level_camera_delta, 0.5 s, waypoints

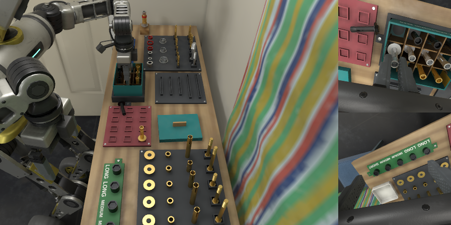R -221 507 352, 0 100 0, 17 0 99, 110. L -140 673 833, 1 100 -5, -4 5 100, 13. Base. Camera 777, 3 72 69, 100 -4 0

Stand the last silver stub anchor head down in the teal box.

R500500500 L500533500500500500495 B500500500
